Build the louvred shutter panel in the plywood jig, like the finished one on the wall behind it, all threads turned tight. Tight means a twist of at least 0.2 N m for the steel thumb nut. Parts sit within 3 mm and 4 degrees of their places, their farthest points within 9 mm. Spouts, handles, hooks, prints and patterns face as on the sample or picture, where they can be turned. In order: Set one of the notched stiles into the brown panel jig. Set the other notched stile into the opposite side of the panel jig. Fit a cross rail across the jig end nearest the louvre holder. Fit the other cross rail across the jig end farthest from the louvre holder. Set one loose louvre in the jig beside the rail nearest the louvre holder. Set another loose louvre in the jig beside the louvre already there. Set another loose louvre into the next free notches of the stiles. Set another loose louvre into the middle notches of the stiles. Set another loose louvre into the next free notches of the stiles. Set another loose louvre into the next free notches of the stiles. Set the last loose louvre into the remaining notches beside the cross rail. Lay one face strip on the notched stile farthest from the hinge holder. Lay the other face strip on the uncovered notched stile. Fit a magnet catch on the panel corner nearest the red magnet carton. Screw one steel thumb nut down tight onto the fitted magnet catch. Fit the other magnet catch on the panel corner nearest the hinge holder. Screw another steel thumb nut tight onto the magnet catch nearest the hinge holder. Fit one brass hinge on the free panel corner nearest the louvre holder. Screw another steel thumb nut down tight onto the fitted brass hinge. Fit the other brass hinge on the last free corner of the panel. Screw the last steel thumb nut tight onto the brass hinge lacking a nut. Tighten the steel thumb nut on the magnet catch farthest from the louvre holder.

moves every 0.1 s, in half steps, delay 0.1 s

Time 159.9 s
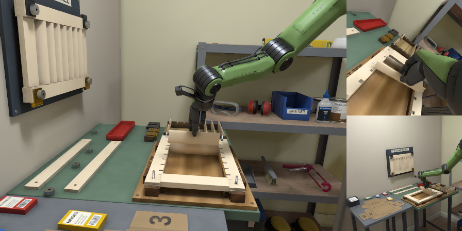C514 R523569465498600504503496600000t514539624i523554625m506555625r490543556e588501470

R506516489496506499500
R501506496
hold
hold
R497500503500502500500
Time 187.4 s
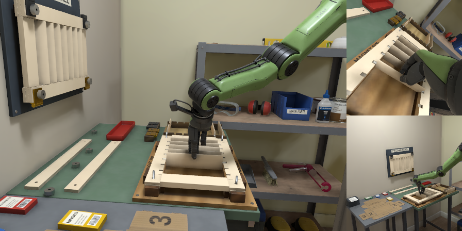C514 R522580443499599489508511599000t515540624i524555625m507555625r490544555e584505453

hold
hold
hold
Rt500509497i499496499m499495498
Rt500499500i500499500m500499500
Rt500498500i500501500m500501500
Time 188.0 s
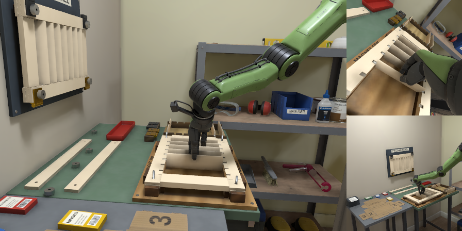C514 R522580444499599489508511599001t515539624i524556625m507555625r490544555e584506453

Rt500498500i500503500m500503500
Rt500497500i500504500m500504500
Ri500504500
Ri500502500m500503500r500499503
Rt500498500r500499505
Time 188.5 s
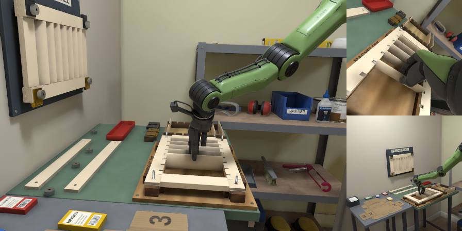C514 R522580444499599489508511599010t515535624i524560625m507559626r490544555e584506453

Rr500499505
Rr500499505
Rr500499505
Rr500499504
Rr500499503
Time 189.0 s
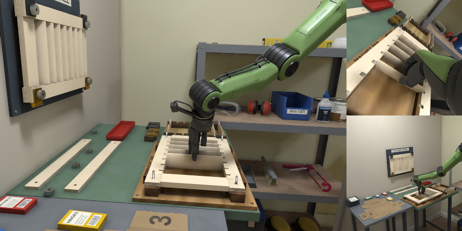C514 R522580444499599489508511599012t515533624i524560625m507561625r490541564e585506453

R500494500r500499502
R500482500e499480497
R500466500e497460495
R501456498e499452497
R503458499e501456498
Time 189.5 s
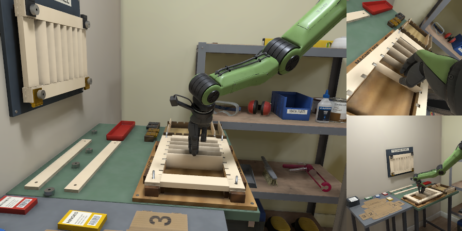C514 R521575443499599489508512599012t515533624i524560625m507561625r490540566e584501453

R502466501e500464500
R502482501
R500496500
hold
hold
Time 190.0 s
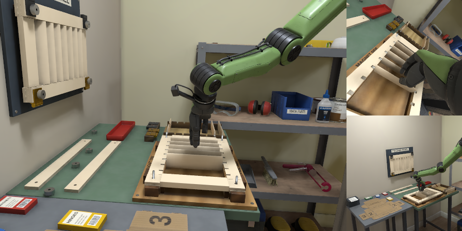C514 R522569443499599489508511599012t515533624i524560625m507561625r490540566e585495453

hold
hold
B496500492
B489500475
R501500504 B483501457
R503498509 B479501446
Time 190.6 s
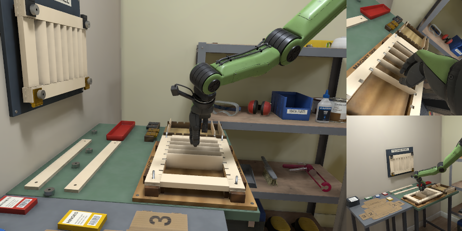C514 R522569448498599489510511599012t515533624i524560625m507561625r490540566e586495457

B479501447
B483501459
B492500478
hold
R497502491
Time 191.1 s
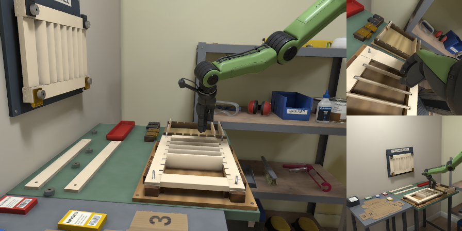C514 R532569482496599489525512596012t515533624i524560625m507561626r490540566e594494479

hold
hold
hold
hold
hold
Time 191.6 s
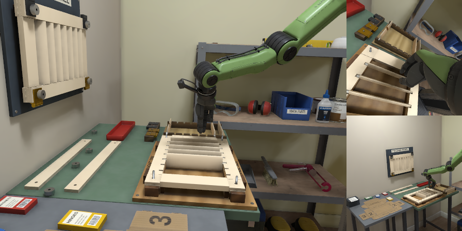C514 R531569481497599489525512596012t515533624i524560625m507561625r490540566e594495479

hold
hold
R503500516502492501500t500502500i500498500m500497500
R505500531504482501500t501504499m499497499
R509502543506472502500t500502500m500498500
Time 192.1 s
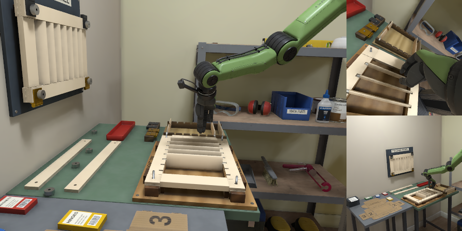C514 R531569481497599490522511597011t515534624i524560625m507560626r490540566e595495480

R510502547508468502500t501505499i499497499m500497499r500500499
R514502549507466504500t500499501i499500500m500500501r499500500
R514500547507464504500i500501500m500501500r499500500
R515500545509464505500r500500501
R514500542507466504500t500499500
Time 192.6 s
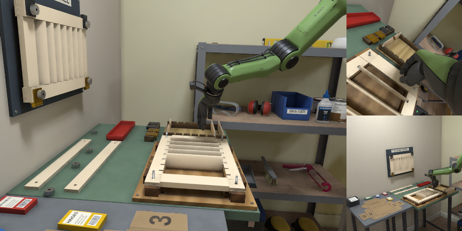C514 R534570494496600495493504600007t515536624i523558625m506558625r489540566e605501496

R514502540508466502500
R514502540510466503500
R514500540507466504500
R514500540507464504500
R517500539507464504500
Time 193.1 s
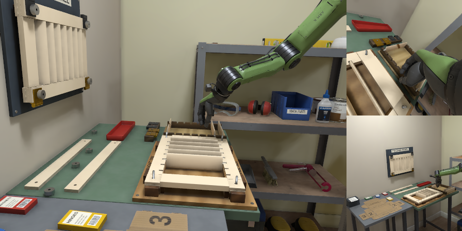C514 R538570505493600502461496592008t515535624i524559625m507559625r490540567e615500513

R517500539508466502500
R515500538508466502500
R512502540506466502500
R512502540506464500500
R512500540507464498500
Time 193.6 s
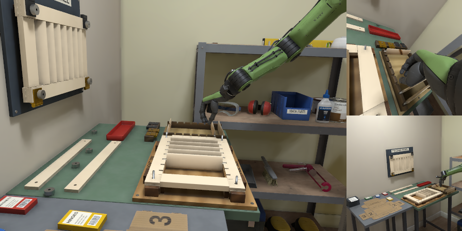C514 R542570516490599506433489574008t515535624i524559625m507559625r490540567e622493529

R512500540507466498500
R512502540505466497500
R510502541506466496500
R509502543504464495500
R510506541502464494500
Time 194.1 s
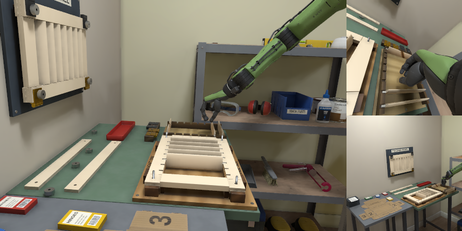C514 R545570528490599508413487547008t515535624i524559625m507559625r490540567e625481541

R514510540501466492500
R519518540496466492500
R524524537494468492500
R524522529494474494500
R521516519493482496500
